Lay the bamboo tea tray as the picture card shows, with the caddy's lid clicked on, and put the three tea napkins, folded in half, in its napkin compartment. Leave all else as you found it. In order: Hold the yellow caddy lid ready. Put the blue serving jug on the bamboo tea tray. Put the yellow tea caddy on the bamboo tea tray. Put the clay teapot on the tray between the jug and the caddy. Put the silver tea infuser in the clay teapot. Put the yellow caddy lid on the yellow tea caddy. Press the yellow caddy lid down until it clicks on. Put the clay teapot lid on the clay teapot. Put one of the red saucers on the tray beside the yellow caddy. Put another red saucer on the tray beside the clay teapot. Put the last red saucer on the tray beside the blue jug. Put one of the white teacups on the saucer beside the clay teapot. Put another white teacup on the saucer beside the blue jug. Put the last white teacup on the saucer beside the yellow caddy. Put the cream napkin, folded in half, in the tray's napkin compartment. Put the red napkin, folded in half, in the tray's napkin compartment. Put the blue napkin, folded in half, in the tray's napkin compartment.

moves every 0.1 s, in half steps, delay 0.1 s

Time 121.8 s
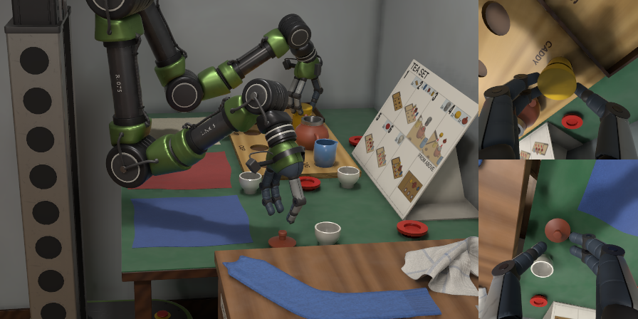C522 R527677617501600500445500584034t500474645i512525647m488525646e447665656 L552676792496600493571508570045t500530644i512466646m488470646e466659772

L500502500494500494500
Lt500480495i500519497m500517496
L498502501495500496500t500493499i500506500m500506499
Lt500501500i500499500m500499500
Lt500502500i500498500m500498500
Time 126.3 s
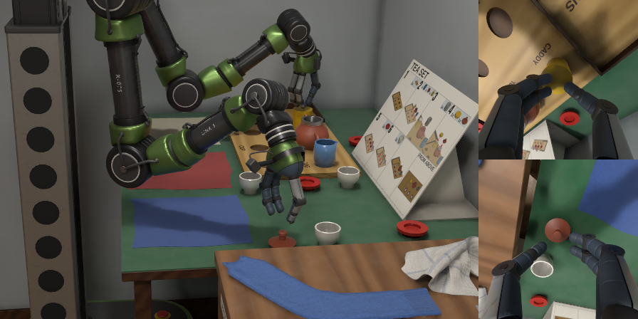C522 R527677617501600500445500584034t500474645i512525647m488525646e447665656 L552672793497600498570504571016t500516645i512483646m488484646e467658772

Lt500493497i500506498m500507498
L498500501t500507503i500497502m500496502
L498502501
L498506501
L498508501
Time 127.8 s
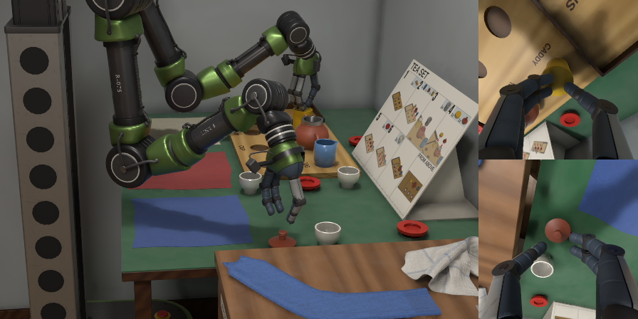C522 R527677617501600500445500584034t500474645i512525647m488525646e447665656 L552673792498600498570503571016t500517645i512484646m488484646e466659772

L498510501
L497514499t500503501
L497516499t500503502
L497518499
L497520499
L497522499t500504502
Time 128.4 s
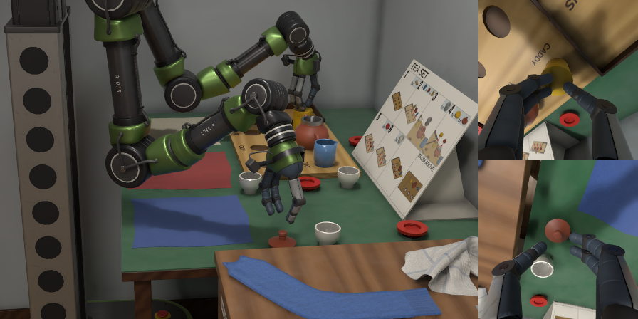C522 R527677617501600500445500584034t500474645i512525647m488525646e447665656 L552673793499600498570502571016t500516645i512483646m488483646e466659772

L497524499
hold
Lt500505502m500500501
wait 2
L497528499t500505503i500499501m500500501
L497530499t500506503
L497534499
L497536499
hold
Lt500507503
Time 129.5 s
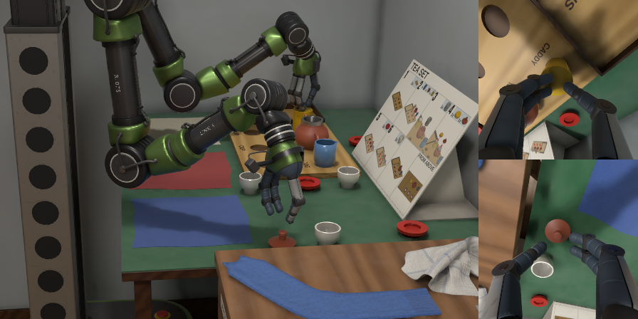C522 R526676616501600500445500584034t500474645i512525647m488525646e447665656 L552673793499600499570501571016t500516645i512484646m488484646e465659772

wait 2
L498532501i500499502
L498526501t500508503
L498514501
L498502501
L498494501i500498501
L498490501t500509502i500496501m500498501
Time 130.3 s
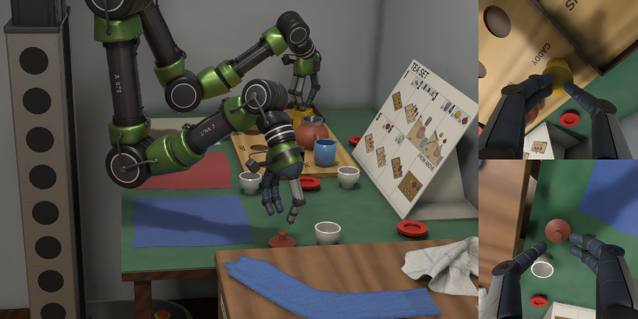C522 R527677617501600500445500584034t500474645i512525647m488525646e447665656 L552673792498600498570503571016t500518646i512485647m488484647e466659772

L497490499i500495500m500497500
Lt500506500i500495500
L494494499502500499500t500499498m500497499
Li500498499m500497499
L496498498503500498500t500499498i500497499m500495499
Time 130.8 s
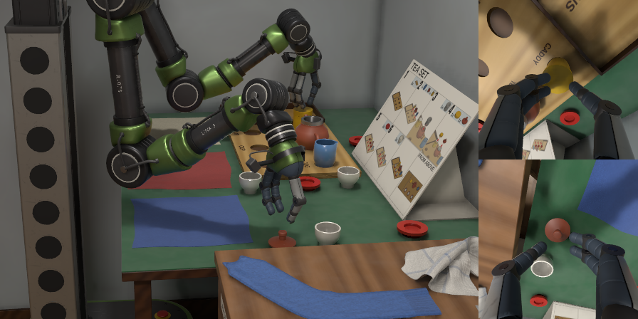C522 R527676617501600500445500584034t500474645i512525647m488525646e447665656 L551671792498600498570503571028t500525647i512480647m488481647e467658772

L496500498t500501499i500496499m500495500
L496500498502500496500t500504500i500494500m500494500
L496500498t500504500
Lt500507500i500493500m500493500
L496498498t500504500i500496500m500496500
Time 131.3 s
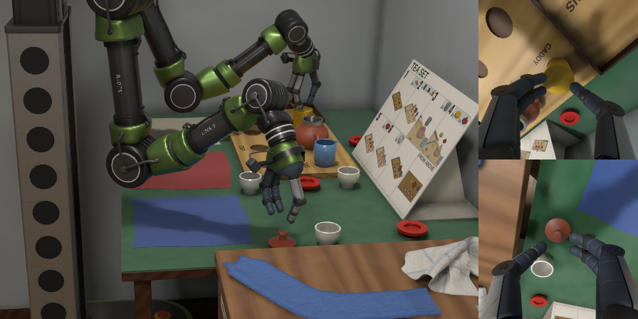C522 R527676617501600500445500584034t500474645i512525647m488525646e447665656 L551671792499600500570501571037t500527645i512474646m488474646e465659771

L497498499502500499500t500506500i500493500m500493500
L497500499i500496500m500496500
Lt500507500i500493500m500493500
L497502499t500504500i500496500m500496500
L497504499t500507500i500493500m500493500
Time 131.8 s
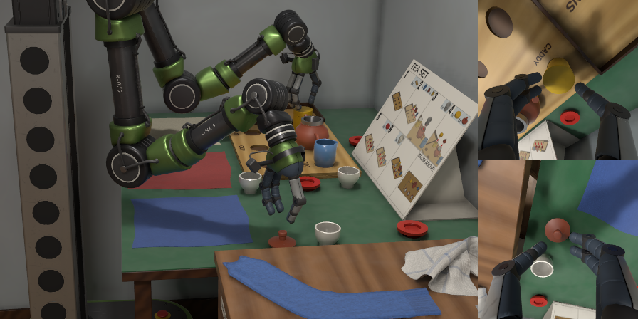C522 R527677617501600500445500584034t500474645i512525647m488525646e447665656 L551671792500600500570500571053t500536645i512465646m488465646e465659771

L498506501t500504500i500496500m500496500
L498508501t500504500i500495500m500496500
L498512501
L497518499i500498500m500498500
L497522499t500501500
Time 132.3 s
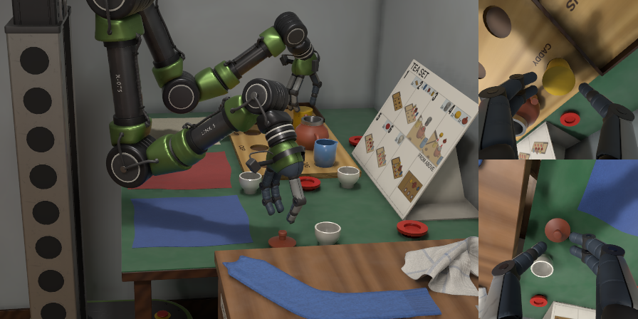C522 R527677617501600500445500584034t500474645i512525647m488525646e447665656 L551673792500600500570500571065t500541645i512459646m488460646e464659771

L497522499
L498518501
hold
hold
hold
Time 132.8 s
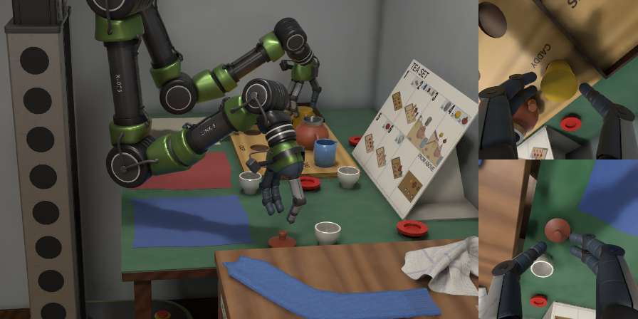C522 R527677617501600500445500584034t500474645i512525647m488525646e447665656 L551677792500600500570500571066t500542645i512459646m488459646e462660771

hold
Lt500496500i500504500m500504500
Lt500495500i500505500m500505500
Lt500495500i500505500m500505500
Lt500495500i500505500m500505500
Lt500495500i500505500m500505500
Lt500495500i500505500m500505500
